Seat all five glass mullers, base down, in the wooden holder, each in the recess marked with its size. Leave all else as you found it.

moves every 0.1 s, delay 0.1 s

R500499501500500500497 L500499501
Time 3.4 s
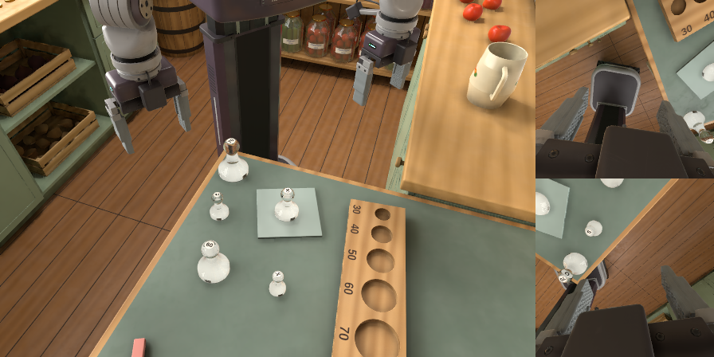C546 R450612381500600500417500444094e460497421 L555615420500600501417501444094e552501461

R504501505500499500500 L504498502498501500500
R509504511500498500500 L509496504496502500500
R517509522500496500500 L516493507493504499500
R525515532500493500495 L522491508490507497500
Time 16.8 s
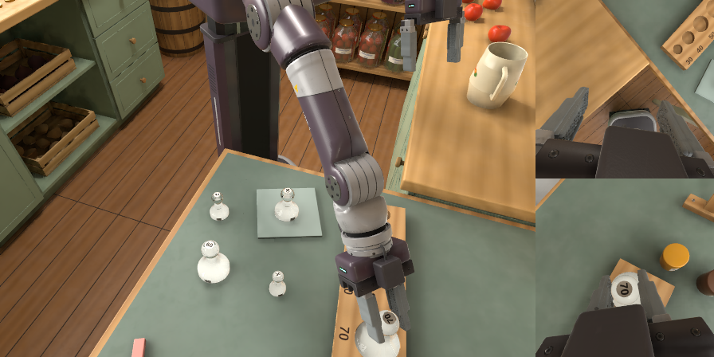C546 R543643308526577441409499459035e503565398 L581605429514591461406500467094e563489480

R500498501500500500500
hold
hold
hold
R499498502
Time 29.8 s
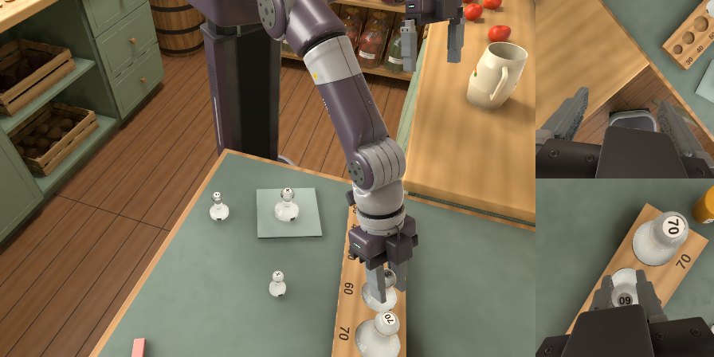C546 R547650327520591463412500452031e508562402 L581605429514591461406500467094e563489480

hold
hold
hold
hold
R498493504
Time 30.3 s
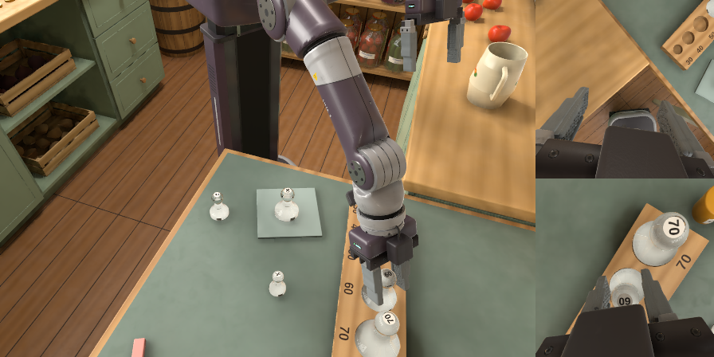C546 R548650327520591463412500452044e508562402 L581605429514591461406500467094e563489480

R496486506
R491474509502501501500
R483467512505502503500
R469470513508504504500
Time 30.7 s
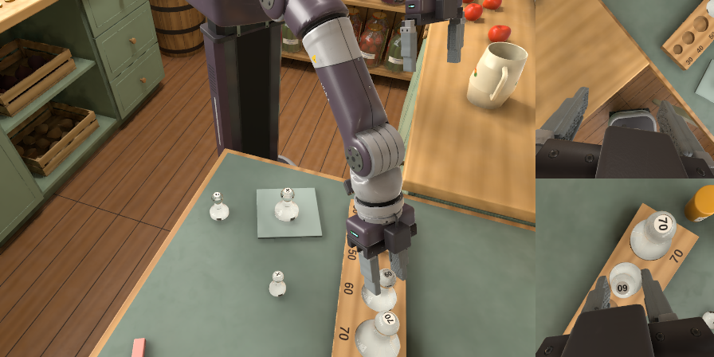C546 R545643330519592465412500453044e507555402 L581605429514591461406500467094e563489480

R456480512510506505500
R448493510512508506500
R446503508513509506500
R446512507513509505500
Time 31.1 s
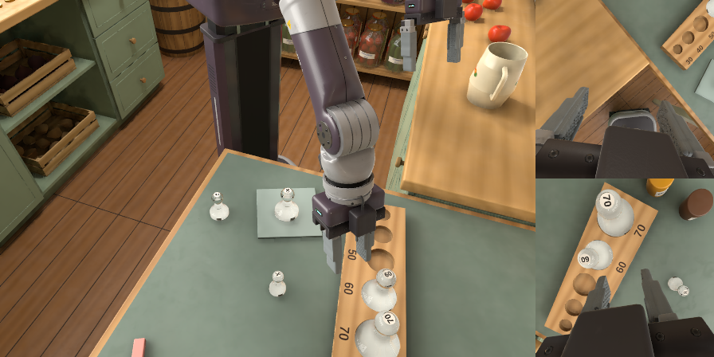C546 R530636334511596474409500460044e501541401 L581605429514591461406500467094e563489480

R448516506511509504500
R454517505509509504500
R463516504507508503500
R475514502
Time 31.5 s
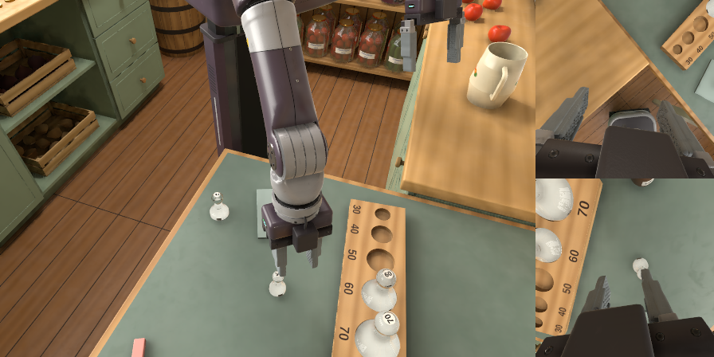C546 R507643336503599490404500473044e492544397 L581605429514591461406500467094e563489480

R486510501501503501500
R494505502
hold
hold
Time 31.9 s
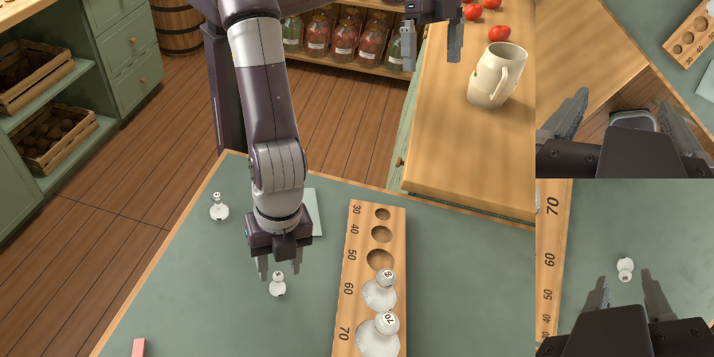C546 R502647336502600492403500477044e489548395 L581605429514591461406500467094e563489480

hold
hold
R501506500
R501513500
R501519500
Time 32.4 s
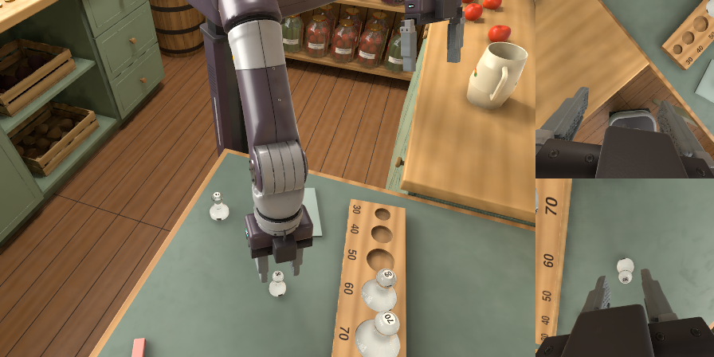C546 R502649336501600492403500477044e489549395 L581605429514591461406500467094e563489480

R501520499
R501516500
R500509500
R500504501
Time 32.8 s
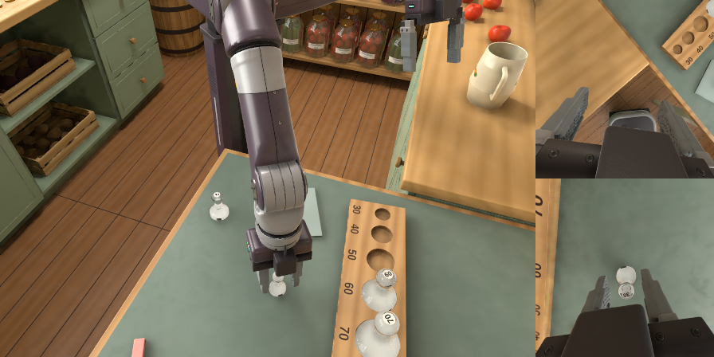C546 R503657335501600493403500477044e489558395 L581605429514591461406500467094e563489480

hold
hold
R500498501499500500460
R500498501499500500460
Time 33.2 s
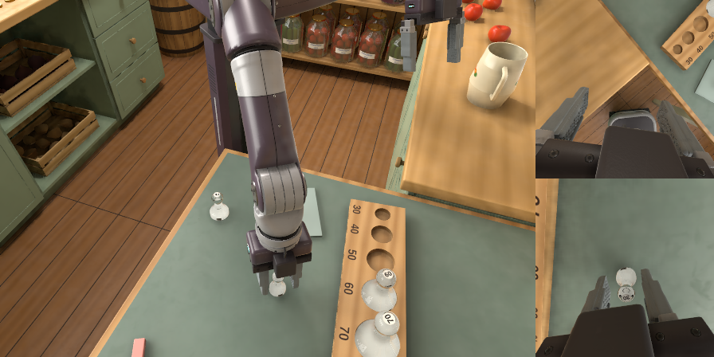C546 R502658335501600492403500477044e489559395 L581605429514591461406500467094e563489480

R500498502500500500468
hold
hold
hold
R503491503500499500500
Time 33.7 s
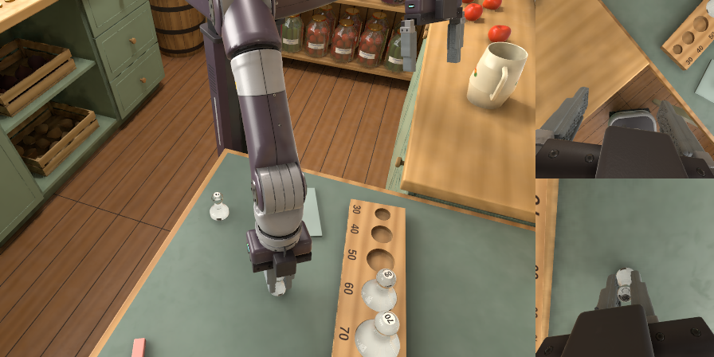C546 R502657335501600492403500477018e489558395 L581605429514591461406500467094e563489480

R507484506500498500500
R520480515500495500500
R533480525500492500500
R542482532500490500500
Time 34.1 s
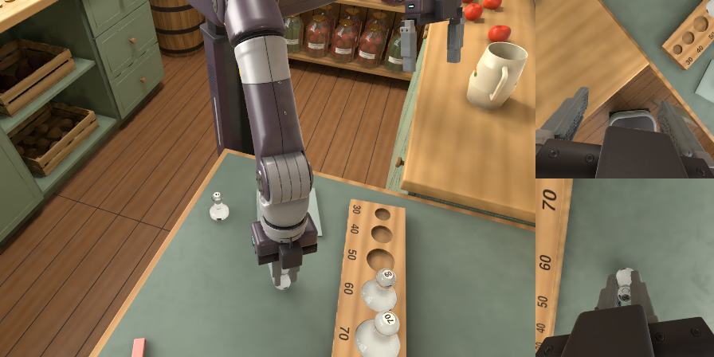C546 R506653338502600492404500473018e491552396 L581605429514591461406500467094e563489480

R545486535501489500500
R547490536501487500500
R547492536501487500500
R548493536501487500500
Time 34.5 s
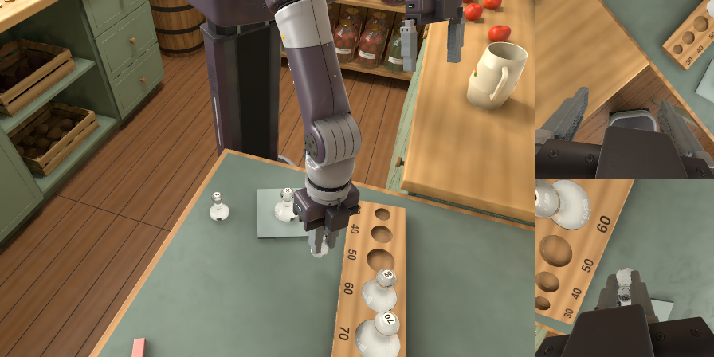C546 R524647351503600492409499459018e502542403 L581605429514591461406500467094e563489480

R548494535501487499500
R547496534500487499500
R544498533500487499500
R537500529501489500500
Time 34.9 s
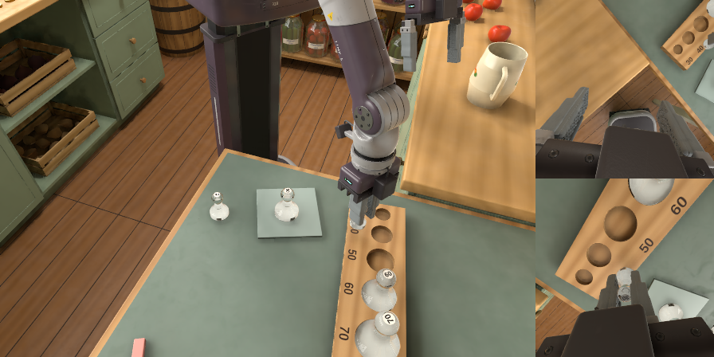C546 R544645365504600493418499443018e513539410 L581605429514591461406500467094e563489480

R530503523501492500500
R519506514500495499500
R509507508500497499500
R503504503
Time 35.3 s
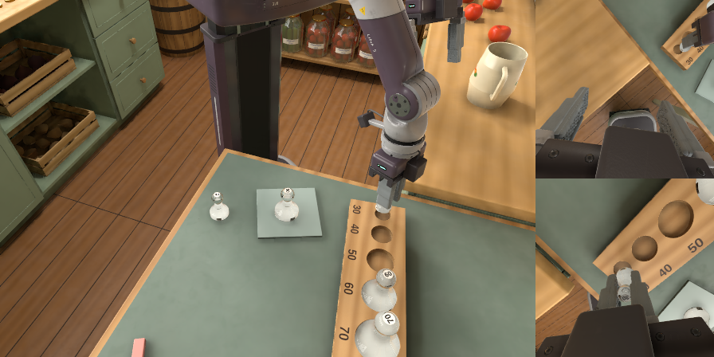C546 R557647374505600494426500433018e520541415 L582605429514591461406500467094e563489480

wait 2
R499499501
hold
R499502500
R499504500
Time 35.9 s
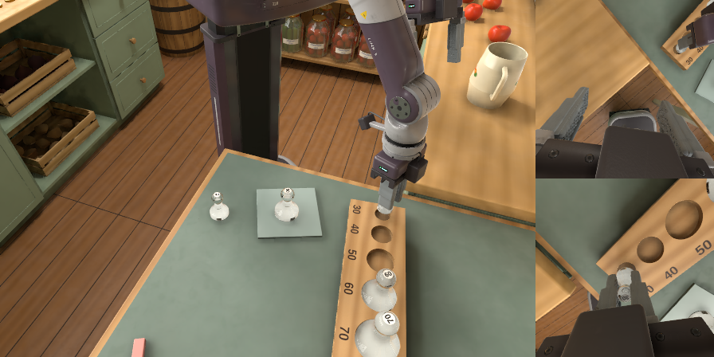C546 R558648374506600494426500432018e521542415 L581605429514591461406500467094e563489480

R499505500
R499504500
R499504500
R500504501
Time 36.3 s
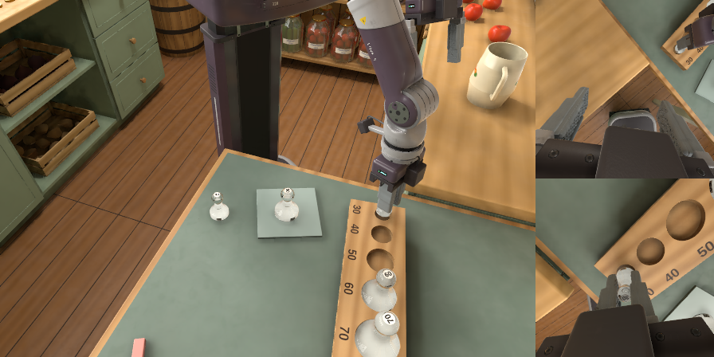C546 R558650374506600494426500432018e521544415 L581605429514591461406500467094e563489480

R500504501
R499505501
R499505501
R499505501
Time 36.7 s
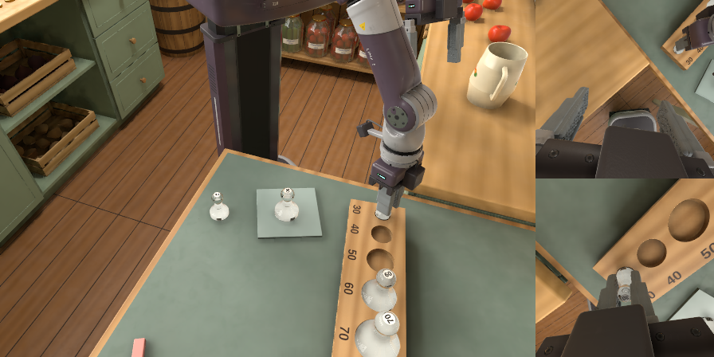C546 R558653374506600494426500432018e521546415 L581605429514591461406500467094e563489480

R500504501
R500504501
R499503501
R499502501
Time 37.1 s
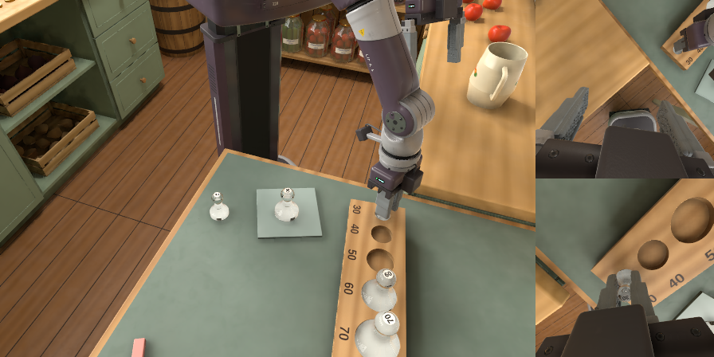C546 R558655374506600494426500432018e521548415 L581605429514591461406500467094e563489480

hold
hold
R500499500
hold
hold
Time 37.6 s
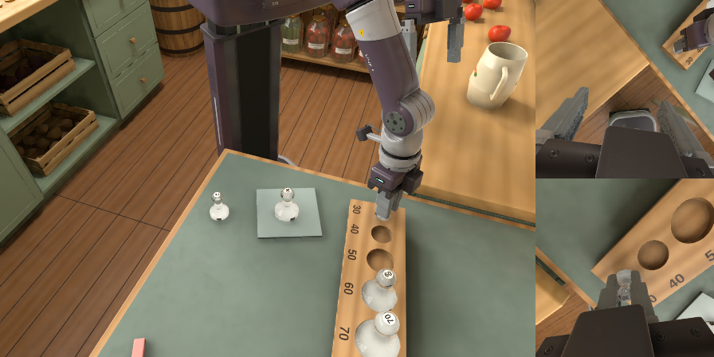C546 R558655374506600494426500432018e521548415 L581605429514591461406500467094e563489480

hold
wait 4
R499499501500500500514
hold
hold
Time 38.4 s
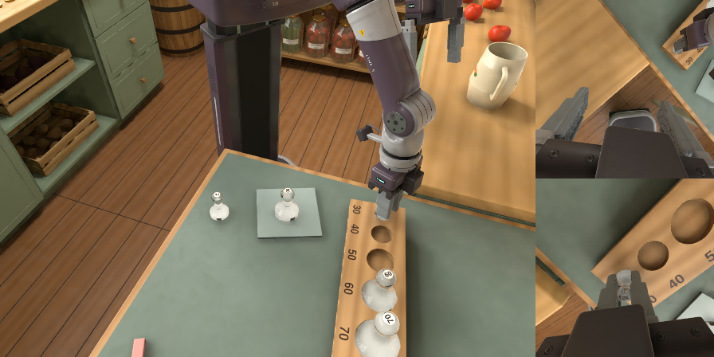C546 R558654374506600494426500432030e521548415 L581605429514591461406500467094e563489480

hold
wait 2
R499493501
R496486502
R488474503499502500500
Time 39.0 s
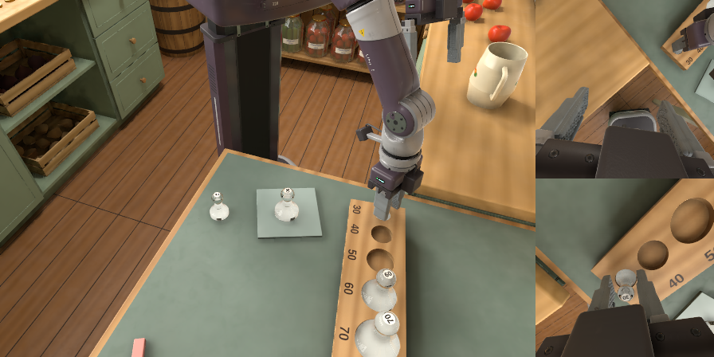C546 R558654374506600494426500432032e521547415 L581605429514591461406500467094e563489480

R478466504499504499505
R465468504498506499500
R453476505498508499508
R445486505498509499500
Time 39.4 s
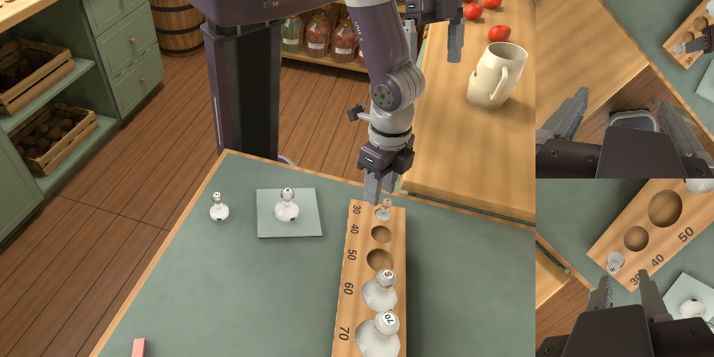C546 R550642375507599492423500436037e516533416 L581605429514591461406500467094e563489480

R443493504498510499505
R443498504498512499500
R444501504498513499505
R449504504498512500500
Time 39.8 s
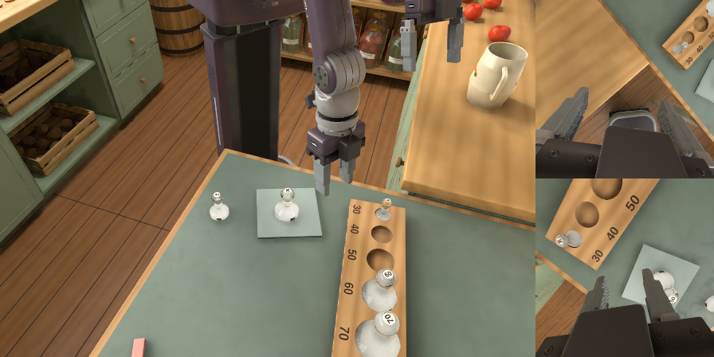C546 R527639377508599487415500447047e503522416 L581605429514591461406500467094e563489480

R456505504499510500500
R469506502499507500500
R481506501499505501500
R491504501
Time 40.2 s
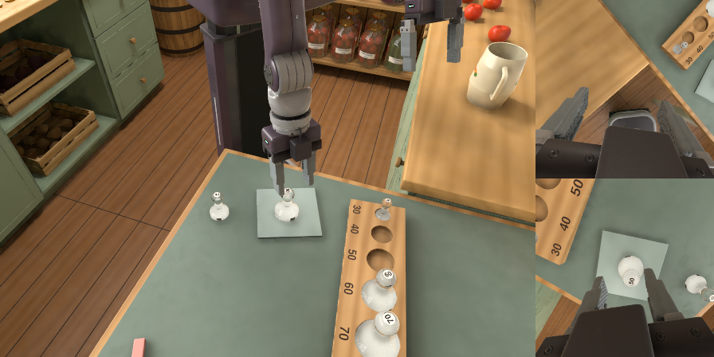C546 R510641378507598484408501460052e494520415 L581605429514591461406500467094e563489480

R497501501
R499499501500500500500
R499499501
hold
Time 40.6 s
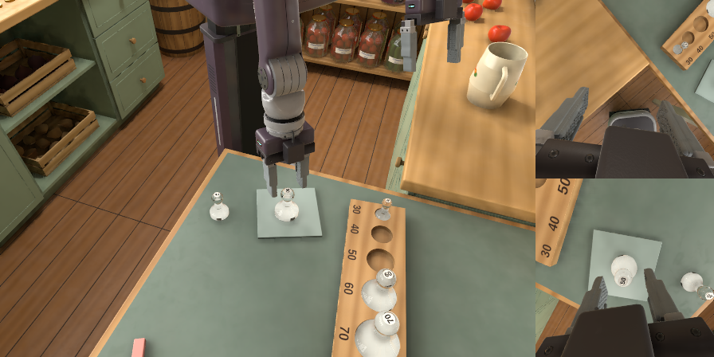C546 R508642378506599484408500462052e493521414 L581605429514591461406500467094e563489480

hold
R501504501
R502510501
R502517501 L500499501
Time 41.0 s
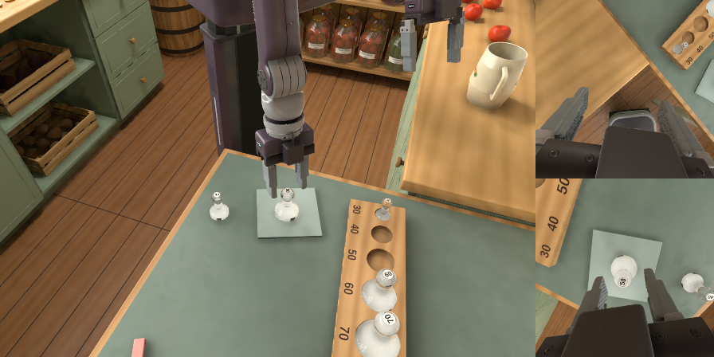C546 R508643378506599484408500462052e493522414 L581605429514591461406500467094e563489480

R503520501500499500500
R502519501
R502516500
R501511500
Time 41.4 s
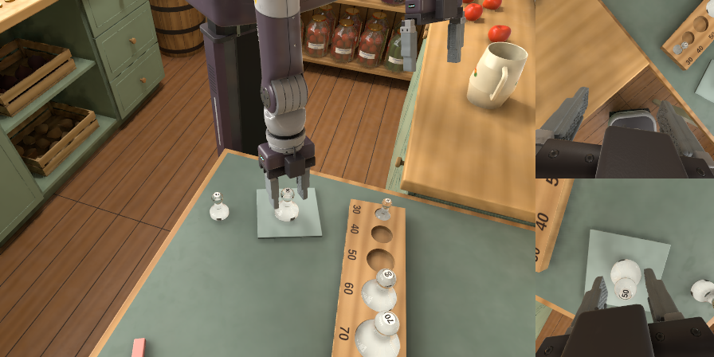C546 R509651378506599485408500461052e495529412 L581605429514591461406500467094e563489480

R500506501
R500502501
hold
hold
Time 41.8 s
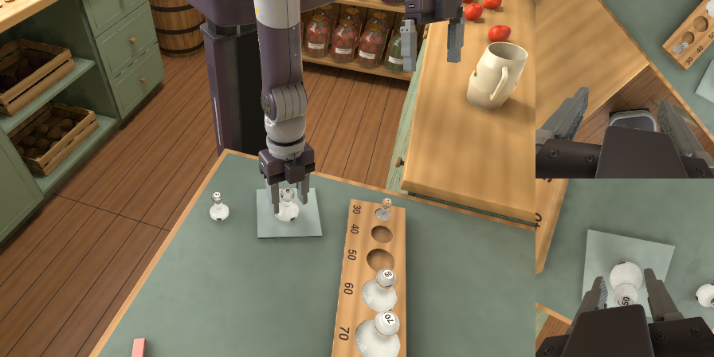C546 R509654378506599485408500461052e496532411 L581605429514591461406500467094e563489480

R500499501500500500460
R500499501500500500460
R500499501500500500466
hold
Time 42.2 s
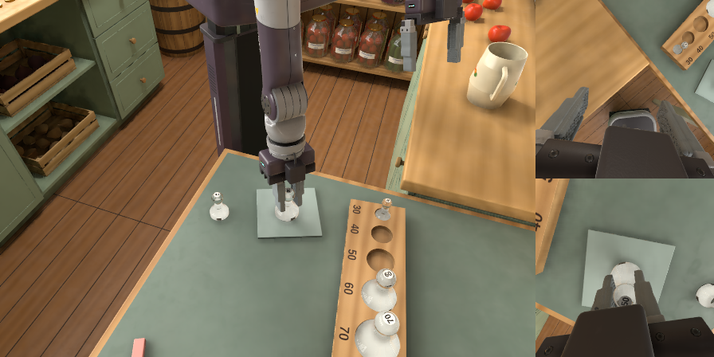C546 R509654378506599485408500461027e496532411 L581605429514591461406500467094e563489480

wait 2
R501492499
R505484496500499500500
R518479488500497500500
R530480480500495500500
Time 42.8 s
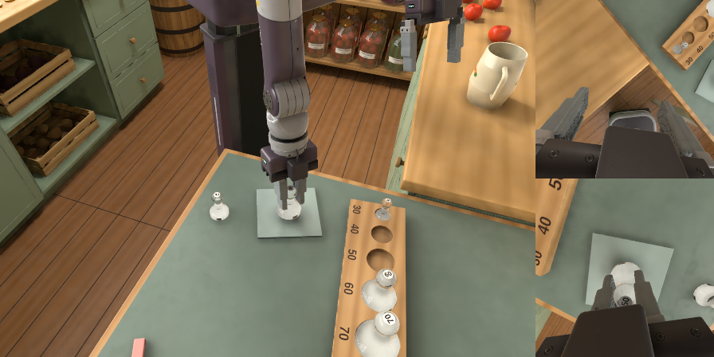C546 R510651377506599484408500461027e496530411 L581605429514591461406500467094e563489480

R540482472500494500500
R545487469500494499500
R547490467499494499500
R546492468499494499500
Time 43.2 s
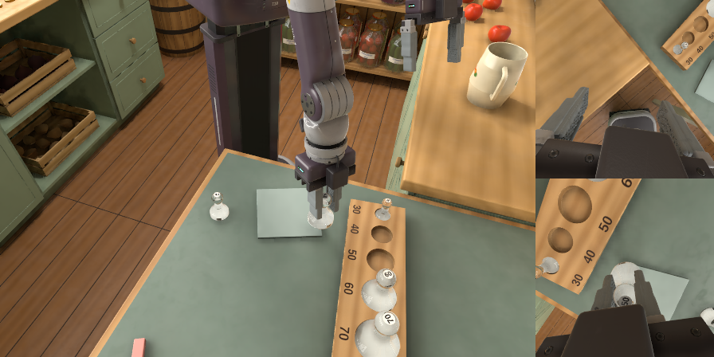C546 R527644365507599486412500453027e502530410 L581605429514591461406500467094e563489480

R544494469499494499500
R542497471499495499500
R536501475499497499500
R528504480499498499500
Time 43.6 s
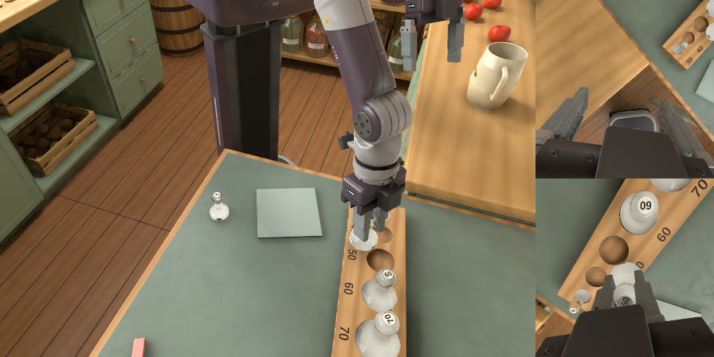C546 R545643352508599486416499446027e510541407 L581605429514591461406500467094e563489480

R517506487499498499500
R508507494
hold
R500501501
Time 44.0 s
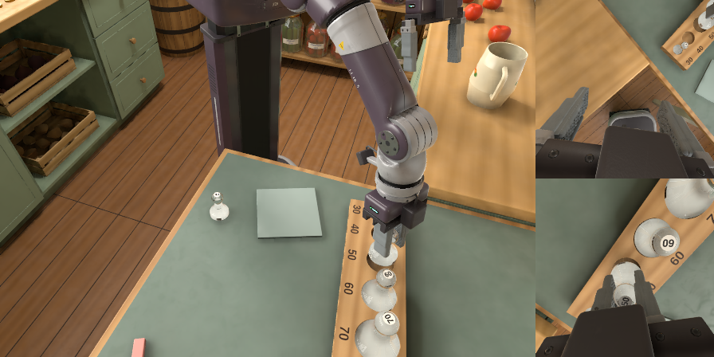C546 R551646347509599486417500445027e514552405 L581605429514591461406500467094e563489481

hold
hold
hold
R500501501
R500503501
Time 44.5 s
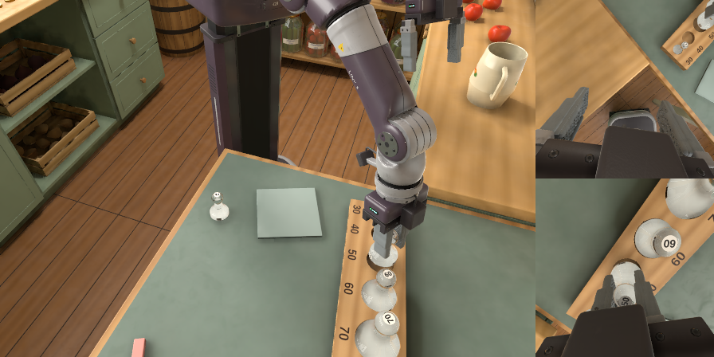C546 R551646347509599486417500445027e514552405 L581605429514591461406500467094e563489480

R500504501
R499504501
R499504501
R499504501
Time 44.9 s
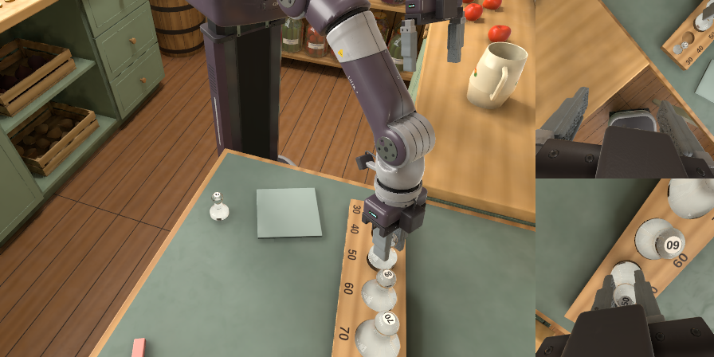C546 R551649347509599486417500445027e514555405 L581605429514591461406500467094e563489480

R500504501
R500504501
R500504501
R499505501
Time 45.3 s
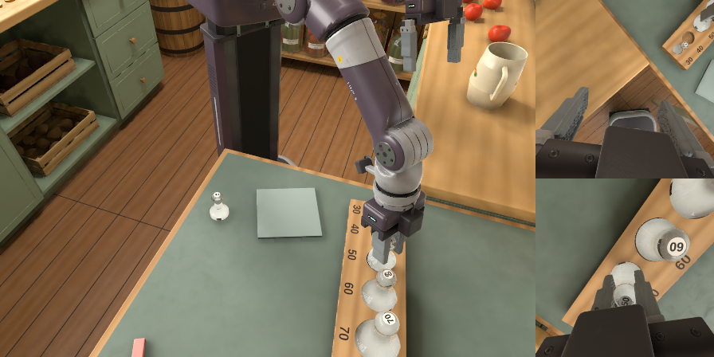C546 R551651347509599486417500445027e514557405 L581605429514591461406500467094e563489480

R499504501
R499504501
hold
hold
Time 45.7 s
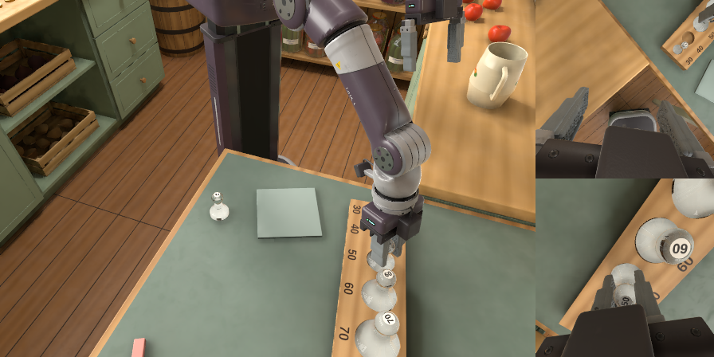C546 R551653346510599486417500445027e514559405 L581605429514591461406500467094e563489480

hold
R500499501500500500500
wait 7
R500499501500500500513
hold
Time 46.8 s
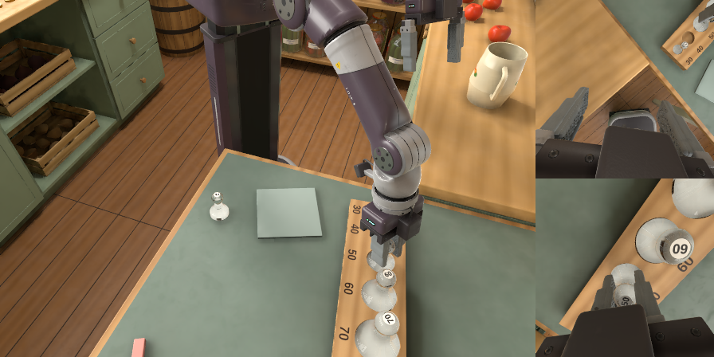C546 R551653346510599486417500445027e514559405 L581605429514591461406500467094e563489480

hold
hold
hold
hold
R498493503
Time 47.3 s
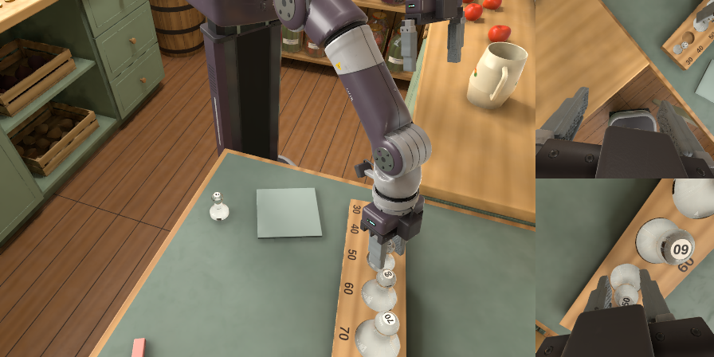C546 R551653346509599486417500445040e514560405 L581605429514591461406500467094e563489480

R496485504
R489473507501501501500
R480466512502502501500
R467468516502504501500
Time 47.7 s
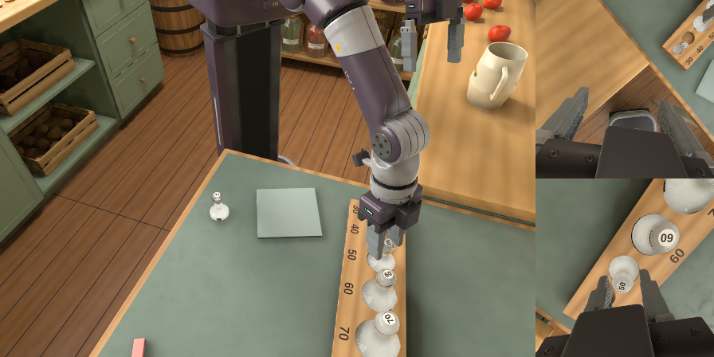C546 R549646348509599486416500445040e513552405 L581605429514591461406500467094e563489480

R456477520503506502503
R449486522503507503500
R447493522504508503500
R447498522504509502500
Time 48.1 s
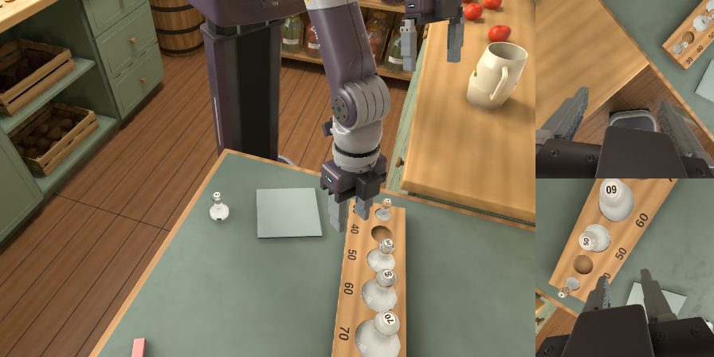C546 R531637356506599488412500453043e505533407 L581605429514591461406500467094e563489480

R447500522504509502500
R446502523504510503500
R446504523505511503503
R447506522505512502500
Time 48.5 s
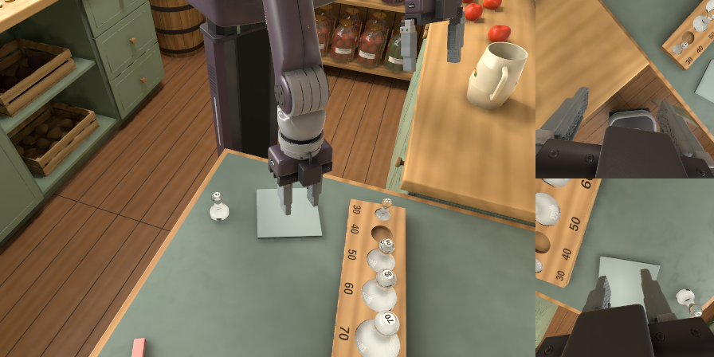C546 R509638365503600493406500465043e495524408 L581605429514591461406500467094e563489480

R447507522504512501500
R448508521503513501500
R449509521503513502500
R454509519503513502500
